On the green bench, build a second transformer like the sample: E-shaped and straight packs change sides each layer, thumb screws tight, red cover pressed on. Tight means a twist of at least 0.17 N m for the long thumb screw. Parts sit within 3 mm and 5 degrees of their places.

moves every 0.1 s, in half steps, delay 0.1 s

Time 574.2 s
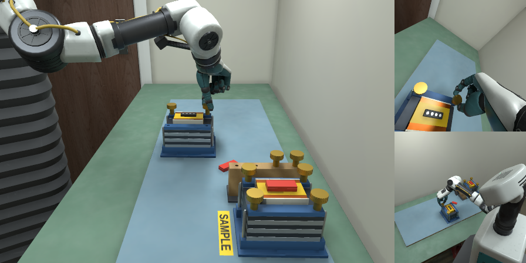C524 R508570449500600500529500596002t504534625i528558625m507545569r490542562l478541556e425524410

hold
hold
Rt511510498
hold
Rt506510498i497490497
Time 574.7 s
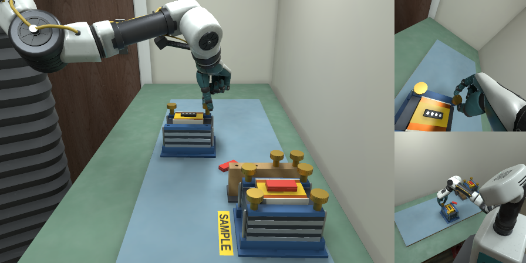C524 R508570449500600500529500596003t504534625i527559625m507545569r490542562l478541556e425524410

Rt500502500i500498499
Rt496497500i503504500
Rt498496500i502505500
Rt503494500i497506500
Rt509493500i491506500
Rt513494500i488505500
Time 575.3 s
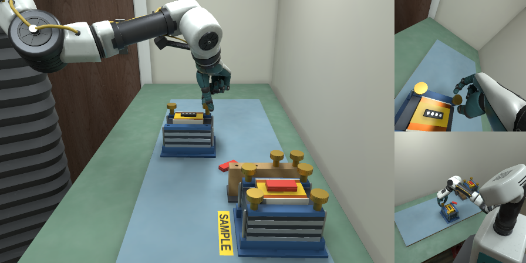C524 R508570449500600500529500596010t503529624i527565625m507545569r490542562l478541556e425524410

Rt499501500i501500500
Rt501500500i498501500m500499503r500499501l500500501
Rt504499500i496501500m500499505r500500502l500500502
Ri492502500r500500502
Rt505496500i497504500r500500502
